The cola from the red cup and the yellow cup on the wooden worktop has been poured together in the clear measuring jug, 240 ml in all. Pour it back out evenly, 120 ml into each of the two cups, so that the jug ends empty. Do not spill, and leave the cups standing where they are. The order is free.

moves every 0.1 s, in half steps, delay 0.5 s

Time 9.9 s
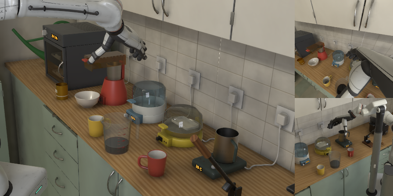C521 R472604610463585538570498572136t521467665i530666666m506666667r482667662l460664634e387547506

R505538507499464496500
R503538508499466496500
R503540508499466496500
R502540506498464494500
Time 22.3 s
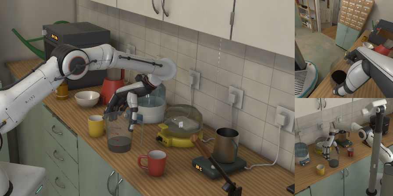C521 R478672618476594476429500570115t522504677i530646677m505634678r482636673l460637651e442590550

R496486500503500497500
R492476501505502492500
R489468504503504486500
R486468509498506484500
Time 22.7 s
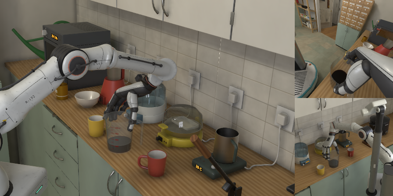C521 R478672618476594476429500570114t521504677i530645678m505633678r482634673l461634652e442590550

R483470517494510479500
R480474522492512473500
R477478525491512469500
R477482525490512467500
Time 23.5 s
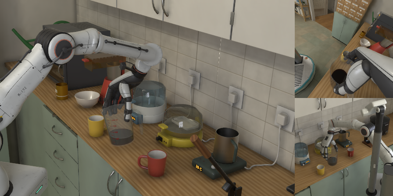C521 R474664623496596472438520576114t521504677i530645678m505633678r482634673l461633653e429575548

R477494530484512469500
R479496529484512469500
R479498529485510471500
R480496527487508475500
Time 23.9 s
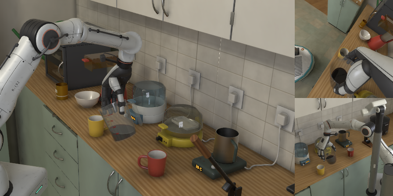C521 R471663629515591462454541579114t521504677i530645678m505633678r482634673l461633653e418569549

R483498523488506479500
R484500521489506483500
R488498515491502488500
R491496510495500491500
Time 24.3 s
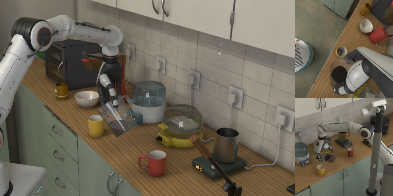C521 R467662635529581449472559576114t521504677i530645678m505633678r482634673l461633653e412570555

R493496505
hold
R501498497499498498500
hold
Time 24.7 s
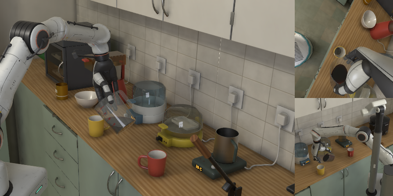C521 R464662639536572441483567572114t521504677i530645678m505633678r482634673l461633653e409575561

R499496498499500498500
hold
hold
hold
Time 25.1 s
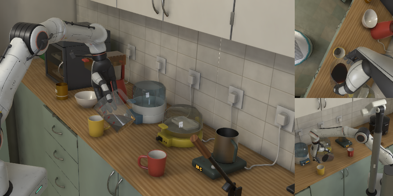C521 R464662640538571440484569571114t521504677i530645678m505633678r482634673l461633653e408575562

hold
hold
hold
hold
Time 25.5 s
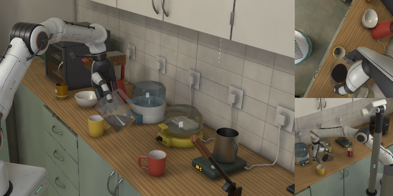C521 R464662640538571440484569571114t521504677i530645678m505633678r482634673l461633653e408575562

hold
hold
hold
hold
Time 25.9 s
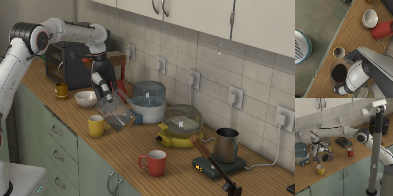C521 R464662640538571440484569571114t521504677i530645678m505633678r482634673l461633653e408575562

hold
R497498499499500496500
R497498499496500495500
R496498500495500493500i499486504
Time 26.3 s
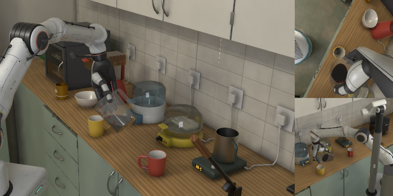C521 R464662640538571440484569571114t521504677i530645678m505633678r482634673l461633653e408575562

R494498500495500491500
R492498501494500489500
R492498501492500490500
R494498502491500488500
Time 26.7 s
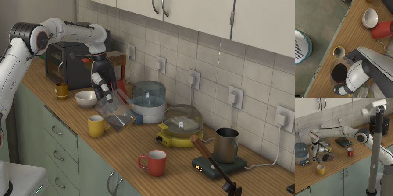C521 R464662640539569439485570570114t521504677i530645678m505633678r482634673l461633653e408576563

R494498502491500488500
R494498502494500489500
R494498500494500489500
R494498500495500491500
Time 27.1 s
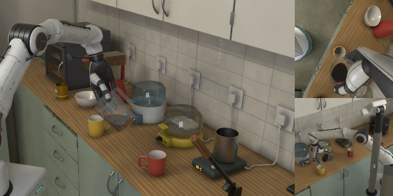C521 R463662640543564436490573567115t521504677i530648677m505633678r482634673l461633653e406577565

R496498500495498493500
R499496498496498495500
R497498499497500497500
R497498499497500497500
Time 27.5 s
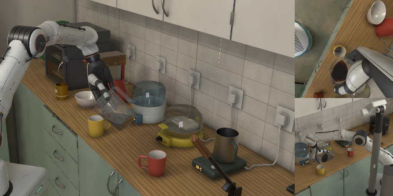C521 R462662641547557433496577563115t521504677i530648677m505633678r482634673l461633653e404579568

R497498499499500496500
R497496499499500496500
hold
R499498498499500496500
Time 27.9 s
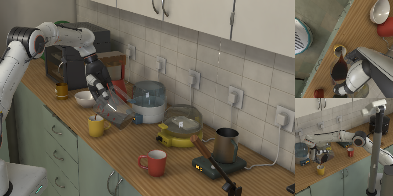C521 R462662641549554432497579561115t521504677i530648677m505633678r482634673l461633653e404580569

hold
R497498499497500497500
hold
R497498499499500496500
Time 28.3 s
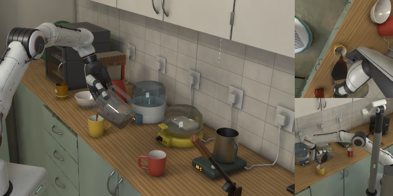C521 R461662641550553432499580561115t521504677i530648677m505633678r482634673l461634653e403581569

R499496498499500496500
hold
R499498498499500496500t500529500i500482505m501486500
hold
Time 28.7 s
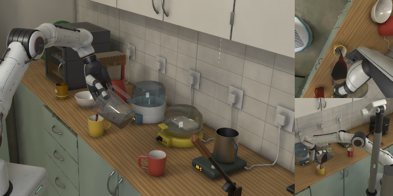C521 R461662641551551431500580559115t521504677i530648677m505633678r482634673l461634653e403582570

hold
R497496499497500497500
hold
Rt502531499i498483504m500488499
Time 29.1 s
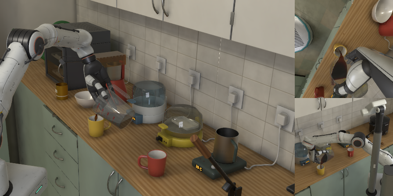C521 R461662642552550431501581559115t521504677i530648677m505633678r482634673l461634653e403582571

R499498496499500496500
hold
R497498499499500496500
hold
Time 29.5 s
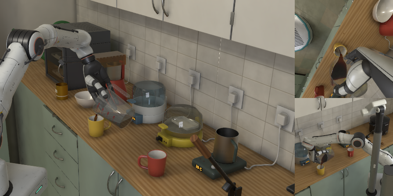C521 R461662642552548430502582558116t521503677i531647678m506632678r482634673l461634653e402583571

R497496499497500497500
hold
hold
R499498498499500496500t503533500m500490499
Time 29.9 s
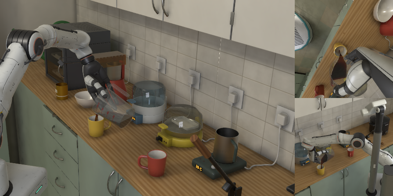C521 R461662642553547430504582557116t521502676i530646678m506631678r482634673l461634653e402583572

R497498499
R497498499497500497500
hold
R499498498499500496500
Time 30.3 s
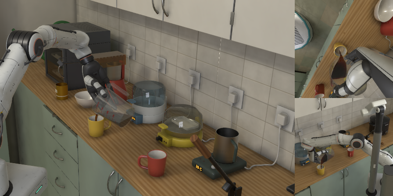C521 R461662642554546429504582556116t521502676i530646678m506631678r482634673l461634653e402584572

R499496498499500496500
R497496499499500496500
hold
R500498496500500500500
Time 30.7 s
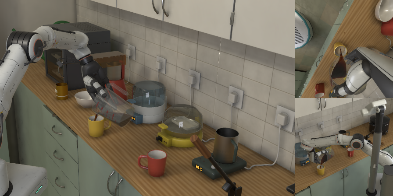C521 R460662642554544428506583555116t521501676i530646678m506631678r482634673l461634653e401585573

R502498495502500506500
R504498494508500510500
R508496493511500513500
R509494490512500515500
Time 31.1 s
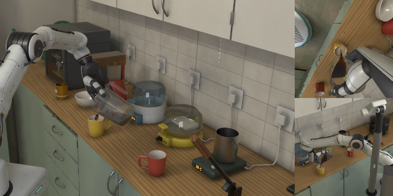C521 R460661642555542428507583555116t521501676i530646678m506631678r482634673l461634653e401585573

R509494490513500517500
R507494491513500517500
R507496491510500515500
R506496493508500510500
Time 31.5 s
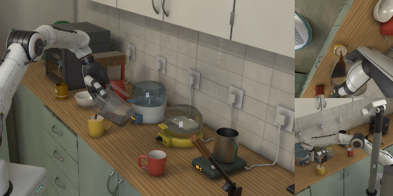C521 R461662642552550430501581559116t522501676i530646678m506631678r482634673l461634653e402582571

R504494494505500507500
R500494496
hold
hold
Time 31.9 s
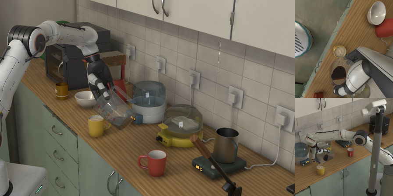C521 R462662641545562435491575566116t521501676i530646678m506631678r482634673l461634653e406578566

hold
hold
hold
R499498498502500499500
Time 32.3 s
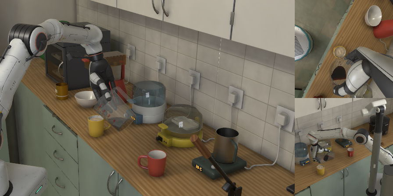C521 R463662640543565437489573567116t521501676i530646678m506631678r482634673l461634653e407577565

hold
hold
hold
hold
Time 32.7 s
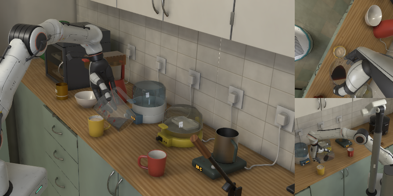C521 R463662640543565437489573567116t521501676i530646678m506631678r482634673l461634653e407577565

hold
hold
hold
hold
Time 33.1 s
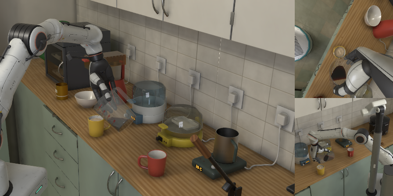C521 R463662640543565437489572568116t521501676i530646678m506631678r482634673l461634653e406576564

hold
hold
hold
hold
